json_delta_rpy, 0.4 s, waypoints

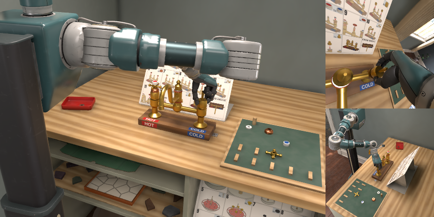R 465 -382 1003, 0 1 -100, 69 -72 -1, 31, tips 14 24 124, 24 69 125, 7 70 125, -10 42 56, -22 42 51. Base. Camera -636 -498 1512, 87 22 -45, 25 -97 2

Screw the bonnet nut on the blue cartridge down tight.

{"arm": {"position": {"x": 0.2, "y": -0.6, "z": -0.4}, "rotation": {"roll": -1.2, "pitch": 0.5, "yaw": -51.4}, "grip": 0.16, "thumb": {"thumb_x": 4.0, "thumb_y": 16.8, "thumb_z": -4.0}, "index": {"index_x": -1.3, "index_y": -8.0, "index_z": -1.9}, "middle": {"middle_x": -0.7, "middle_y": -8.9, "middle_z": -3.1}, "ring": {"ring_x": 0.0, "ring_y": 1.0, "ring_z": 0.0}, "little": {"little_x": 0.7, "little_y": -0.8, "little_z": 0.6}}, "base": {"forward": -0.1, "left": 0.0, "turn_left": 0.0}}
